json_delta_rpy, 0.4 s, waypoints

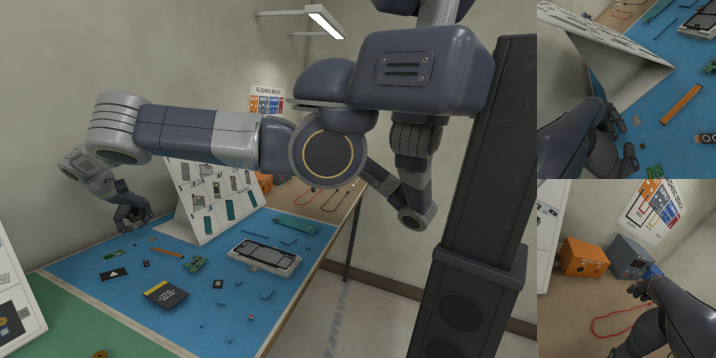R 484 -360 119, 32 -12 -94, 82 -46 33, 96, tips 15 -12 123, 21 106 124, 4 106 125, -13 107 122, -28 104 102. L 608 274 44, 0 0 -100, -22 98 0, 7, tips 18 -31 107, 18 -63 108, 7 -43 74, -10 -40 66, -21 -39 60. Base. Camera -132 572 434, 64 -72 -28, -73 -68 8

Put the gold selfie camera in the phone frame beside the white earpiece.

{"right": {"position": {"x": -2.1, "y": 0.6, "z": 1.3}, "rotation": {"roll": 0.0, "pitch": -0.1, "yaw": 0.0}}, "left": {"position": {"x": -5.7, "y": 10.6, "z": -23.0}, "rotation": {"roll": 0.0, "pitch": -0.1, "yaw": 0.1}, "thumb": {"thumb_x": 0.0, "thumb_y": 0.3, "thumb_z": 0.1}, "index": {"index_x": -0.5, "index_y": -0.7, "index_z": 0.3}, "middle": {"middle_x": 0.0, "middle_y": -0.1, "middle_z": 0.2}, "ring": {"ring_x": 0.0, "ring_y": -0.2, "ring_z": -0.3}, "little": {"little_x": 0.2, "little_y": 0.0, "little_z": 0.1}}}
